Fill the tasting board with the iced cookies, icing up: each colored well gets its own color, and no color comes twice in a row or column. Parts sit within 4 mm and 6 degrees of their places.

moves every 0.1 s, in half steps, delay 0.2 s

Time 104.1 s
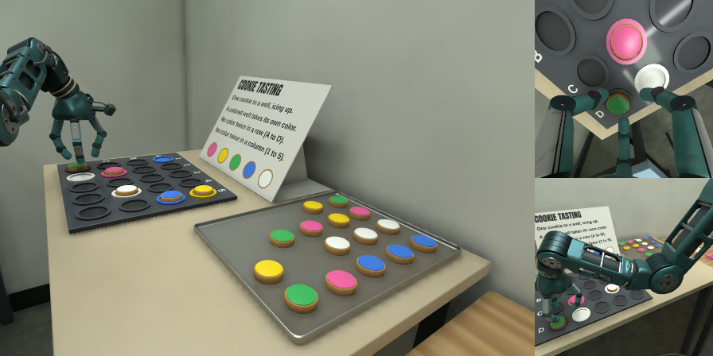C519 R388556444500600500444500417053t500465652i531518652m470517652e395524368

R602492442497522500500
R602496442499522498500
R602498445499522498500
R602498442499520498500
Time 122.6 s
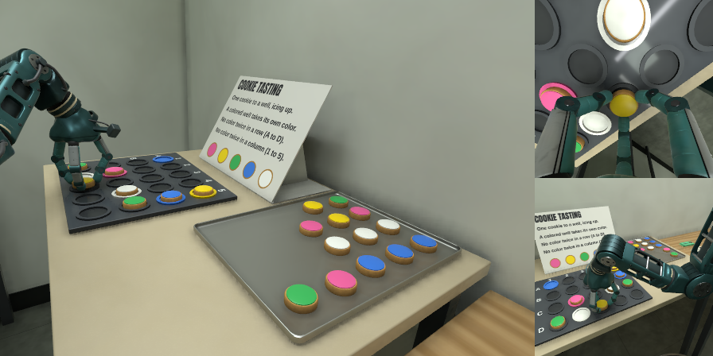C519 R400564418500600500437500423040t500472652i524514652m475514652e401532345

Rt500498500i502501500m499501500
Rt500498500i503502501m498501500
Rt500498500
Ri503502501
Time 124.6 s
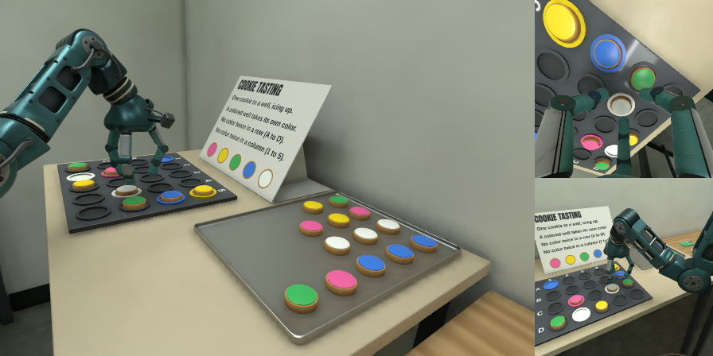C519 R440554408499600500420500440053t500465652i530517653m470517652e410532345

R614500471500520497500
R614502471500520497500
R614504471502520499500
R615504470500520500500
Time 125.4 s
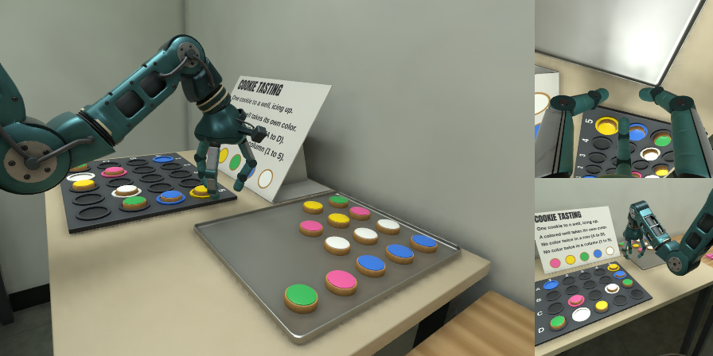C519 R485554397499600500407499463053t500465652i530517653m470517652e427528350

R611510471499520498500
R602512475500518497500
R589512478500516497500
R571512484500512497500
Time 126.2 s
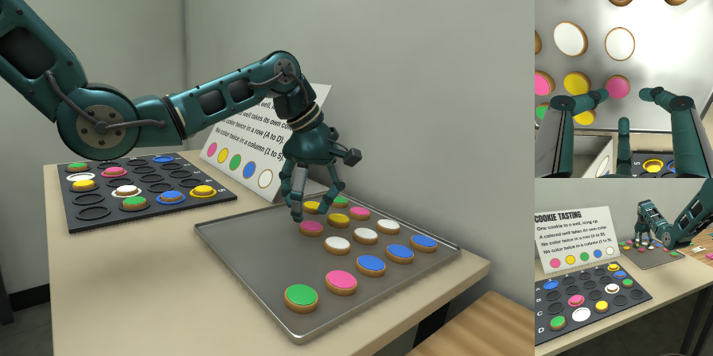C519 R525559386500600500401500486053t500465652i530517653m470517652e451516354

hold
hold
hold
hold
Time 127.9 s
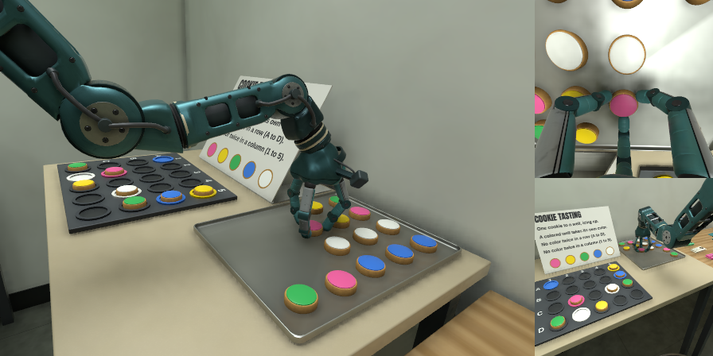C519 R527567386500600501401500488041t500471652i525514652m475514651e451516353

R500466500
R500476500
R500490500498500501500
R500500500
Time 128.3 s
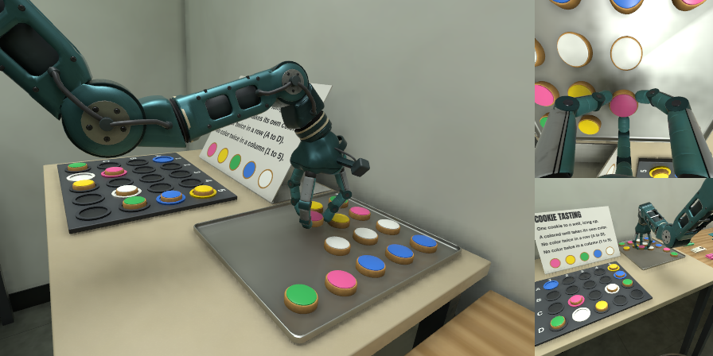C519 R526560386500600501401500488040t500472652i524514652m475514651e451515354

hold
R498500501
R488494504
R476486511500496500500
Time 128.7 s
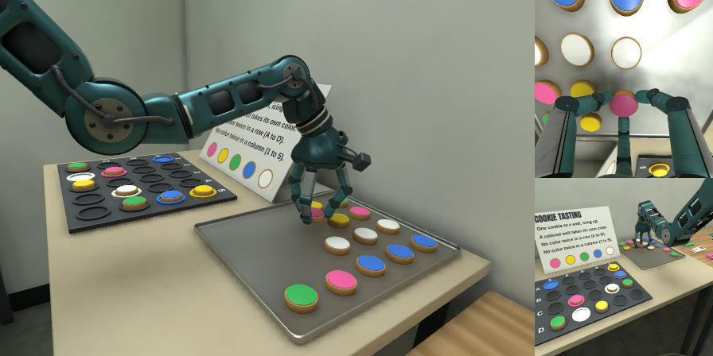C519 R526560386500600500401500488040t500472652i524514652m475514651e452515354

R456482521500494500500
R434482533500490500500
R414486543500488500500
R402486552500486500500
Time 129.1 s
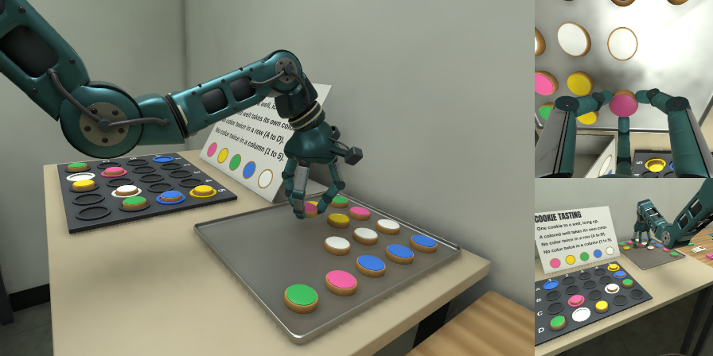C519 R520557389500600500401500485040t500472652i524514652m475514651e447518355

R397488556500486500500
R397490556498486501500
R398494558500484503500
R399496559500484503500
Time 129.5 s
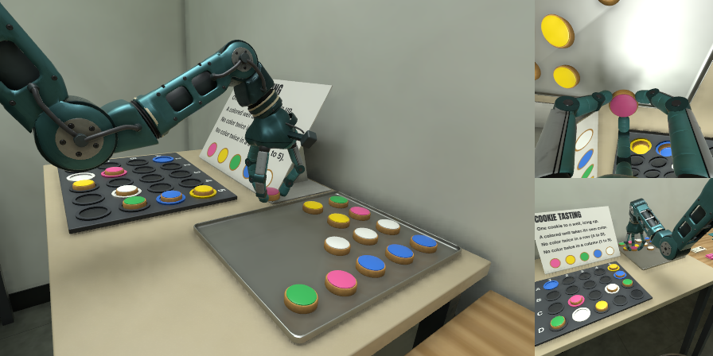C519 R503555398501600500403501476040t500472652i524514652m475514651e438522356

R398496560501484502500
R399496559500486500500
R399500559501486502500
R400502561500486503500
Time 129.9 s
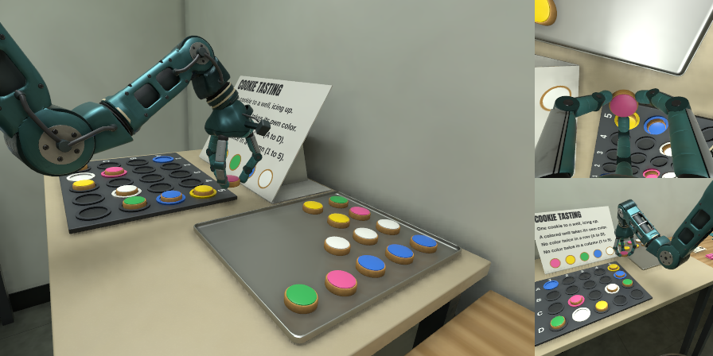C519 R479553412501600500406501465040t500472652i524514652m475514651e426526359

R400504561500484503500
R399506562500484500500
R399510559500486500500
R401512558501486502500
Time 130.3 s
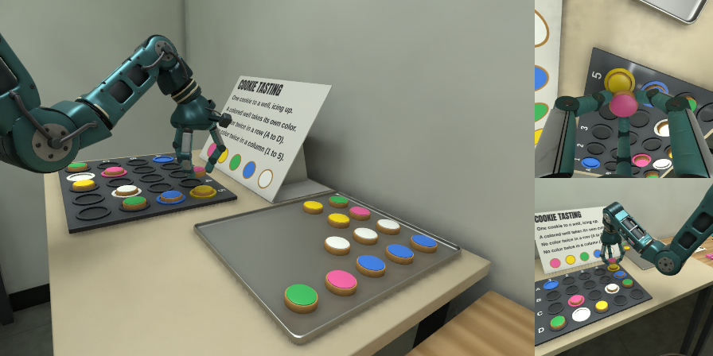C519 R458554424500600500411500455040t500472652i524514652m475514651e418526362

R410516553501486502500
R422520547501488502500
R441524535500492500500
R457526526501494502500
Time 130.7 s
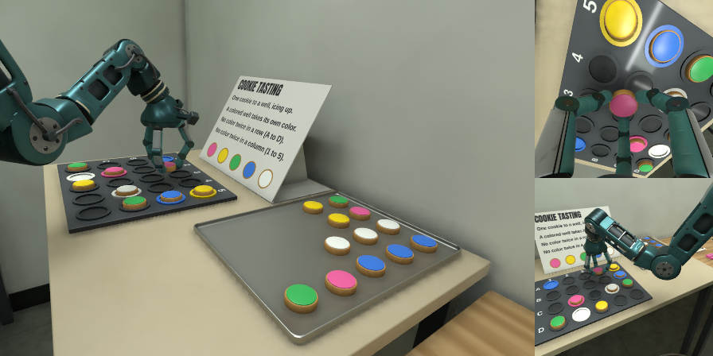C519 R439557435500600500416500446040t500472652i524514652m475514651e411525367

R474524515501496502500
R489520508
R497512502
hold
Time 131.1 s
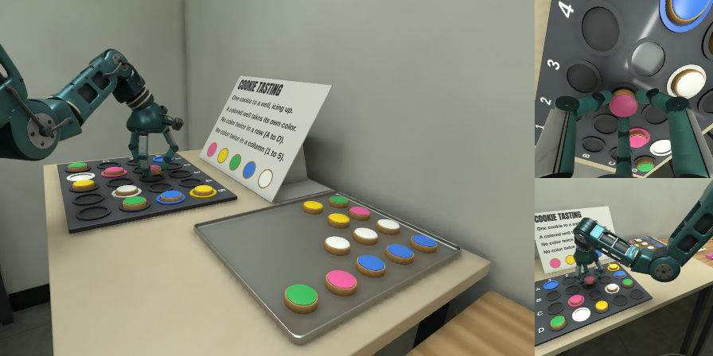C519 R431562440500600500418500443040t500472652i524514652m475514651e409525367

hold
hold
hold
R502504499
R502508499t500505499i492495497m506496498
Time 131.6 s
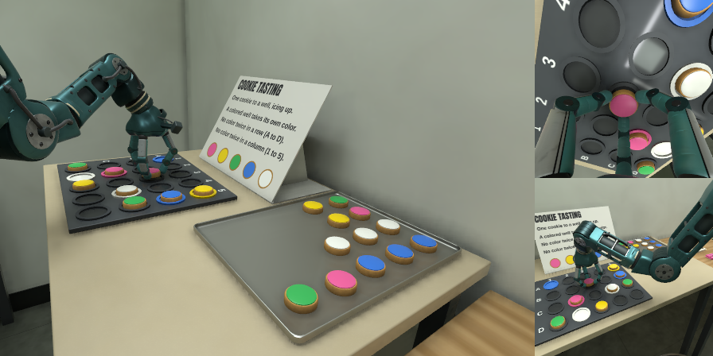C519 R431563440500600500418500443040t500472652i524514652m475514651e409525367

R500508497t500502499i497498499m502499499
Rt500499500i501500500m499500500
Rt500499500i501501500
Rt500498500i502501500m499501500
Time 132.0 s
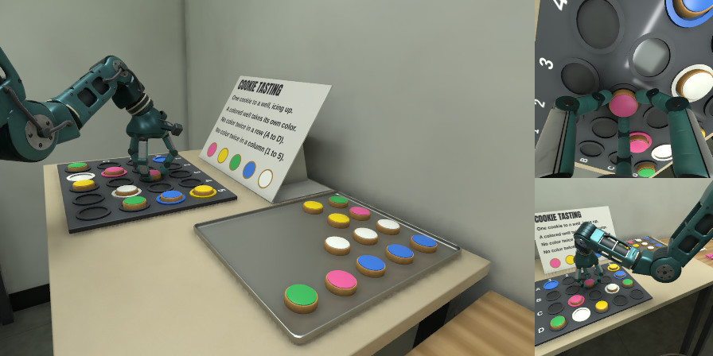C519 R431564440500600500418500443042t500471652i525514652m474515652e409525367

hold
Rt500498500i502501500m498501500
R500496500t500498500i503502500m498501500
R500492500t500497500m498501500
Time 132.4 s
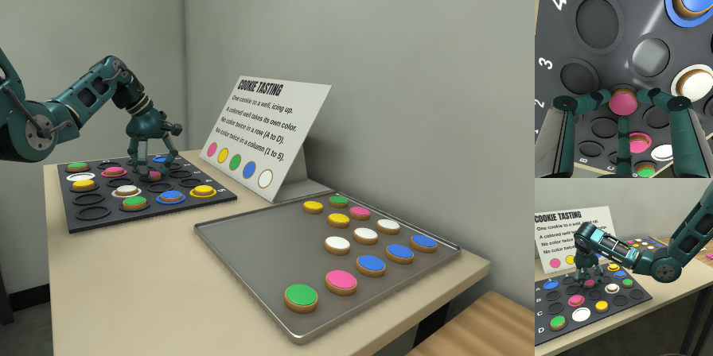C519 R431564440500600500418500443045t500469652i526515652m473515652e409525367

R501482502m498501500
R504476499m498501501
R517470489500502500500i501501501
R535470476500506500500
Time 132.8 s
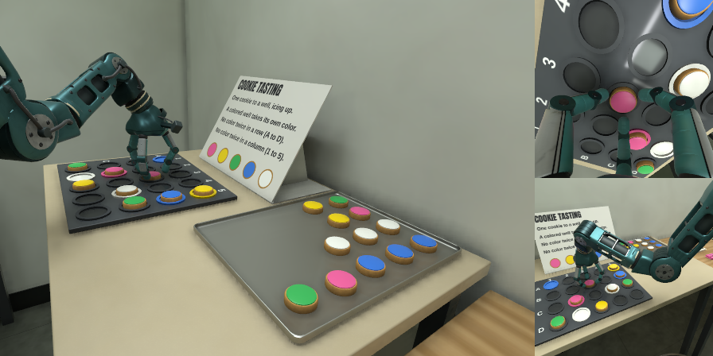C519 R431561440500600500418500443051t500466652i529517652m471517652e409525367

R561474461500510500500
R581478448498514501500
R592484440498516501500
R596490437499516498500
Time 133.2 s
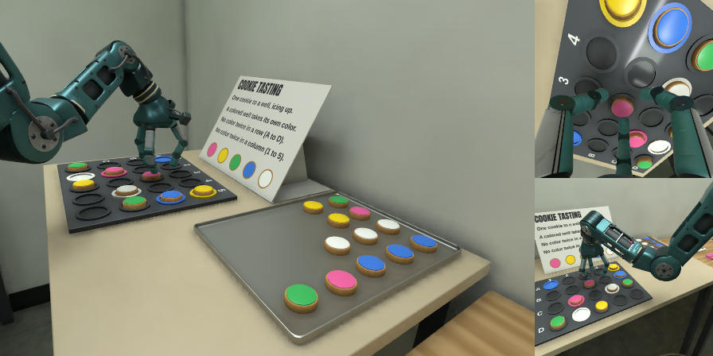C519 R442555433500600500414500448053t500466652i530518653m470517653e413525365

R596494437499514498500
R594496438499514498500
R596496437500516500500
R596498437500516500500
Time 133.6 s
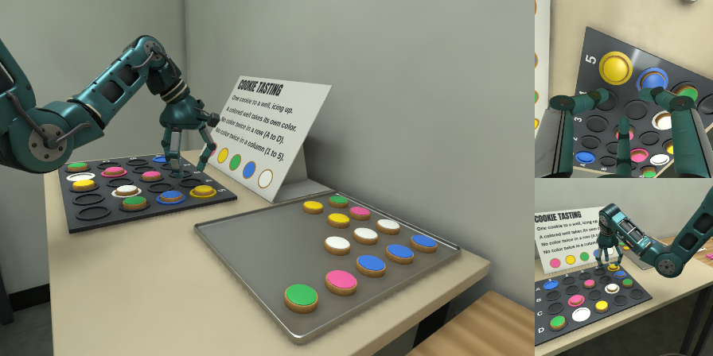C519 R462554420500600500409500458053t500466652i530518653m470517653e420526360

R597500439499516498500
R596502437499516498500
R596502437499516498500
R594502438500516500500
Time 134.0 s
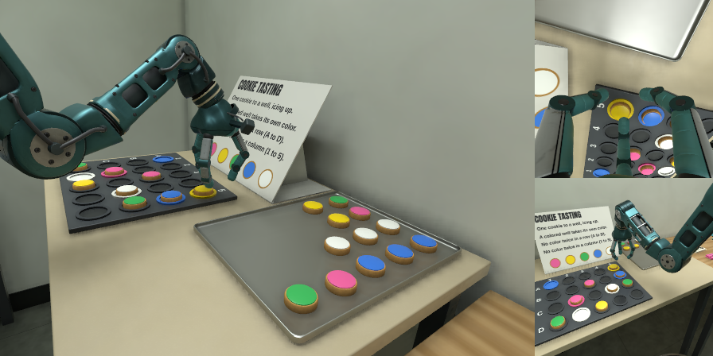C519 R482554407500600500405500469053t500466652i530518653m470517653e427526357

R595502440499516498500
R594504438499516498500
R597506439500516497500
R596508437502516499500
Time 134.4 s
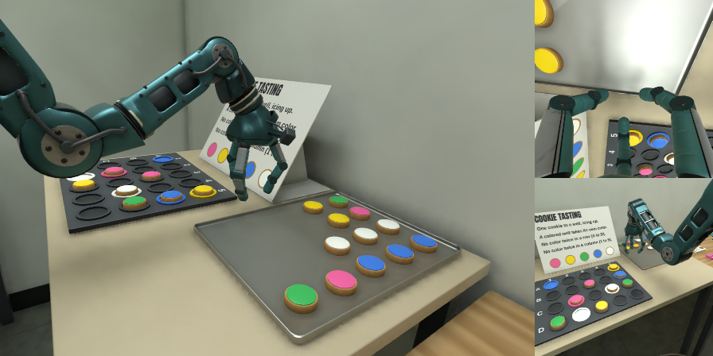C519 R501554395499600500402499480053t500465652i530518653m470517653e437523354

R594508438500516500500
R594508438499516498500
R586510445500514497500
R575512450500512497500
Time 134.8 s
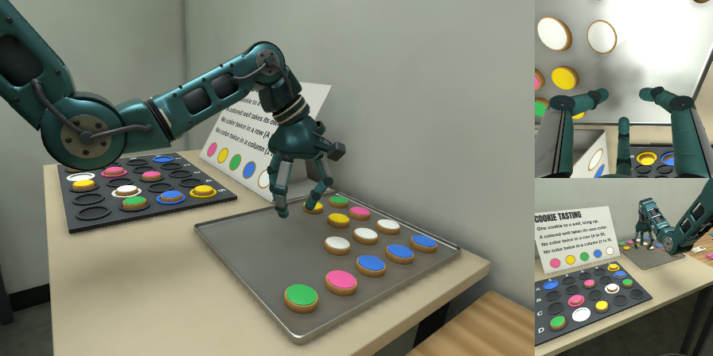C519 R521556382499600500400499491053t500465652i530518653m470517653e448518352

R560512460499510498500
R545512470499508498500
R529512483
R517510489
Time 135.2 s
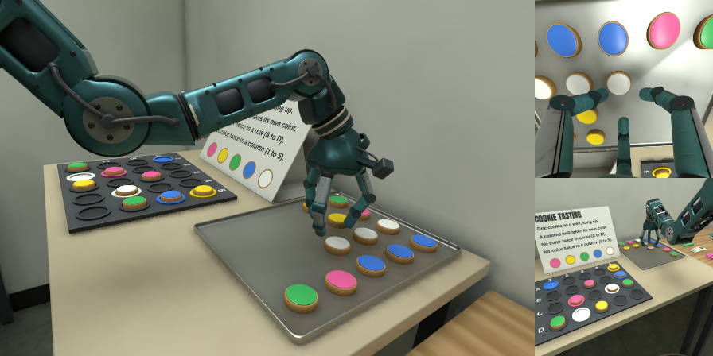C519 R534559374499600500400499498053t500465652i530518653m470517653e456513350

R506504495500502497500
R502502499
hold
hold
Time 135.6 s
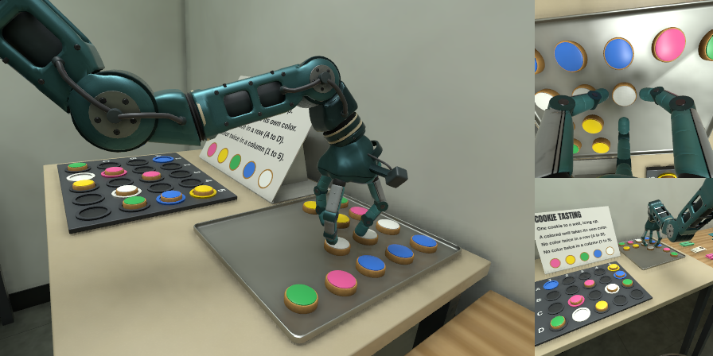C519 R536560372500600500400500500053t500465652i530518653m470517653e457513349

hold
R499516498
R498530497
R498532497500500503500
R500522500t500502501i497498500m503498500
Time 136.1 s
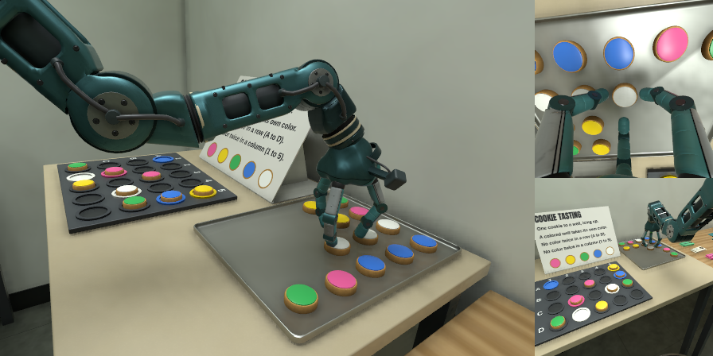C519 R536563372500600500400500500053t500465652i530518653m470517653e457513349

R501512502500500500500t500504501i495497500m505497500
R500506500t500504501i495497500
Rt500502499i498499499m502499499
Rt500506498i493496498m506496498
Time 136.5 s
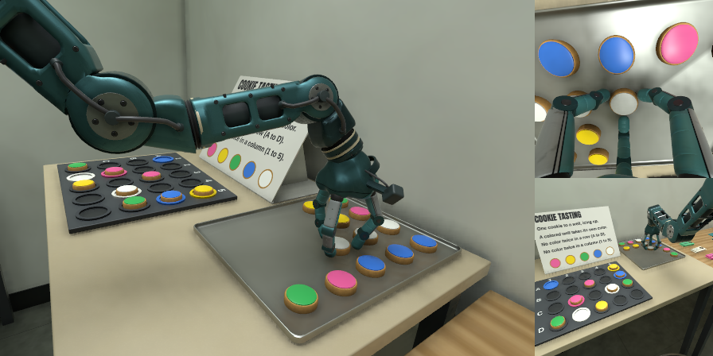C519 R536566372500600500400500500045t500469653i526515653m474515653e457513349

R500500500t500509497i489494496m510494496
R500498500t500510497i488493495m512493496
R500490500
R500478500i489494496
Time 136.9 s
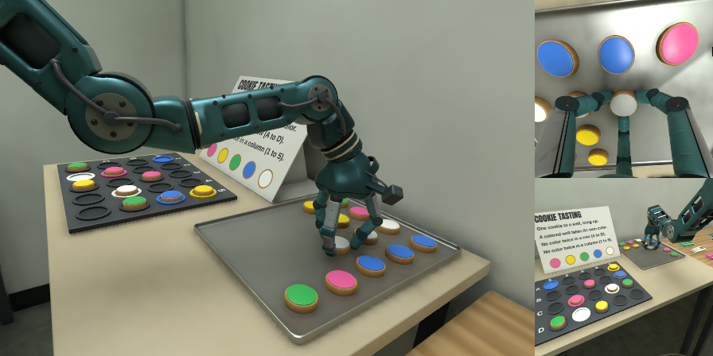C519 R536566372500600500400500500040t500471652i524514652m476514652e457513349

R500468500
R500466500
R500476500
hold
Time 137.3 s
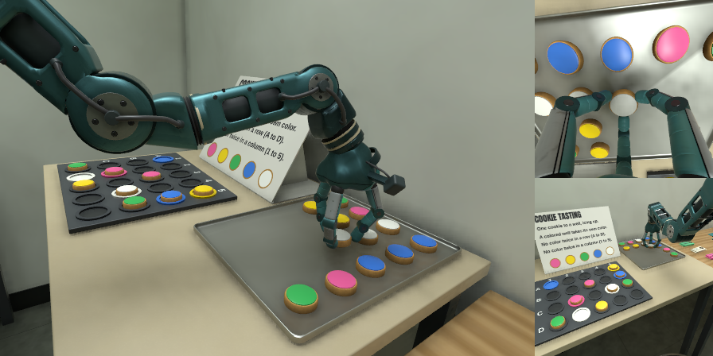C519 R536562372500600500400500500040t500471652i524514652m476514652e457513349

hold
hold
R489494506500498500500
R476488511500496500500
R450484520500490500500
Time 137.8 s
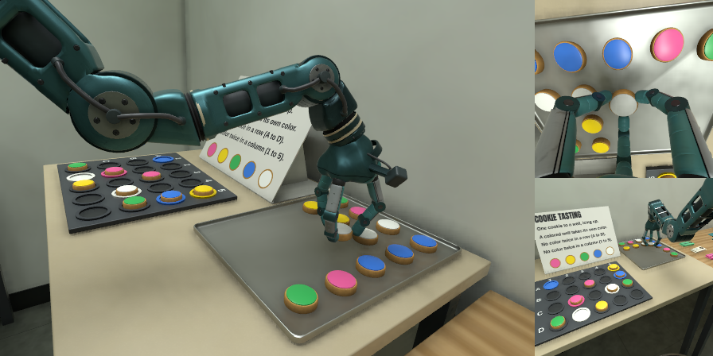C519 R536560372500600500400500500040t500471652i524514652m476514652e457512349

R431486528500486500500
R411486538500482500500
R400488544500482500500
R392490547500480503500
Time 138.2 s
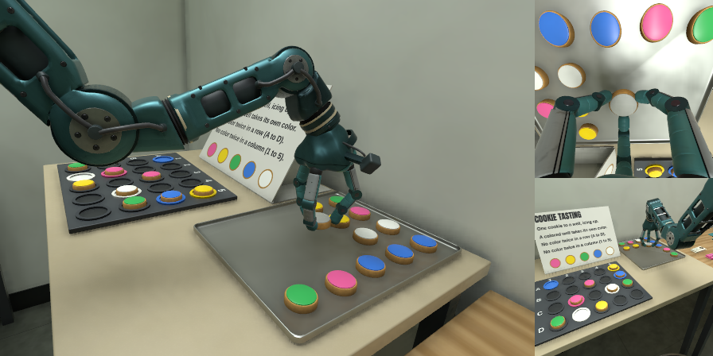C519 R525557376500600500400500492040t500471652i524514652m476514652e451517349

R391492548500478503500
R391494548500478503500
R390494546500480503500
R391494545501480502500
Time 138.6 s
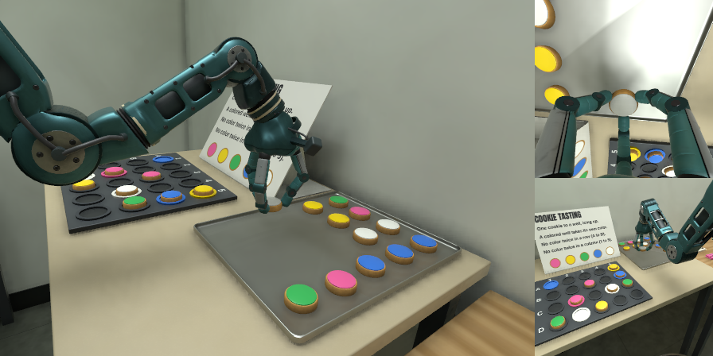C519 R501554387501600500403500476040t500471652i524514652m476514652e434526349

R392496547500478500500
R391498548498478501500
R391498548500480503500
R392498547501480502500
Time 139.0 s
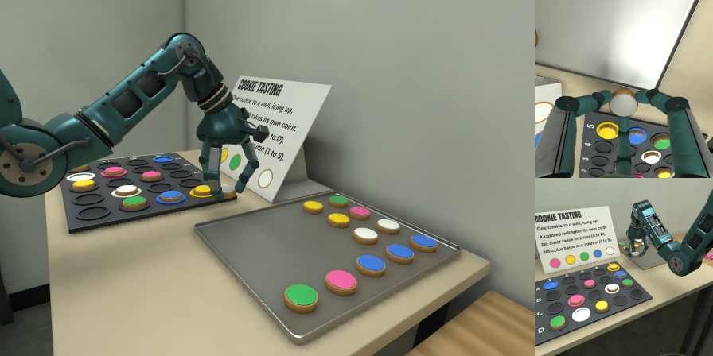C519 R478553396501600500408501462040t500471652i524514652m476514652e422530348

R392498547501478502500
R391500545500478503500
R391500545500480503500
R392502547501480502500
